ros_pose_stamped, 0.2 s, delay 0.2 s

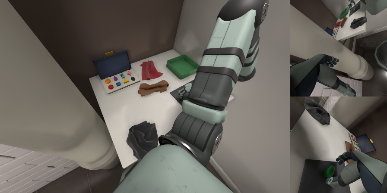R 183 -472 46, 0 1 -100, 83 55 1, 52, tips 12 7 105, 20 72 106, 5 72 106, -8 34 55. L 270 328 165, 1 0 -100, -58 82 -1, 81, tips 13 10 103, 18 -89 104, 3 -90 105, -11 -90 102. Base. Head -46 54. Camera 102 -52 553, 41 -42 -81, -72 -70 0
right_pose: {position: {x: 0.1827, y: -0.4718, z: 0.0462}, orientation: {x: 0.472, y: 0.882, z: 0.004, w: 0.001}}
right_gripper: {position: 0.0524}
right_thumb: {thumb_x: 0.0121, thumb_y: 0.0066, thumb_z: 0.1051}
right_index: {index_x: 0.0197, index_y: 0.0717, index_z: 0.1056}
right_middle: {middle_x: 0.0052, middle_y: 0.0715, middle_z: 0.1056}
right_ring: {ring_x: -0.0084, ring_y: 0.0336, ring_z: 0.0552}
left_pose: {position: {x: 0.2696, y: 0.3281, z: 0.1646}, orientation: {x: -0.303, y: 0.953, z: -0.002, w: 0.003}}
left_gripper: {position: 0.0806}
left_thumb: {thumb_x: 0.0126, thumb_y: 0.0103, thumb_z: 0.1033}
left_index: {index_x: 0.0177, index_y: -0.0890, index_z: 0.1043}
left_middle: {middle_x: 0.0034, middle_y: -0.0895, middle_z: 0.1053}
left_ring: {ring_x: -0.0105, ring_y: -0.0901, ring_z: 0.1021}
base: {forward: 0.0000, left: 0.0000, turn_left: 0.000}
head: {pan: -0.798, tilt: 0.948}

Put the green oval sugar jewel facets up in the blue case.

right_pose: {position: {x: 0.1830, y: -0.4724, z: 0.0420}, orientation: {x: 0.468, y: 0.883, z: 0.003, w: 0.000}}
right_gripper: {position: 0.0526}
right_thumb: {thumb_x: 0.0122, thumb_y: 0.0070, thumb_z: 0.1051}
right_index: {index_x: 0.0197, index_y: 0.0719, index_z: 0.1055}
right_middle: {middle_x: 0.0052, middle_y: 0.0717, middle_z: 0.1056}
right_ring: {ring_x: -0.0085, ring_y: 0.0335, ring_z: 0.0547}
left_pose: {position: {x: 0.2694, y: 0.3281, z: 0.1647}, orientation: {x: -0.303, y: 0.953, z: -0.003, w: 0.003}}
base: {forward: -0.0002, left: -0.0001, turn_left: 0.000}
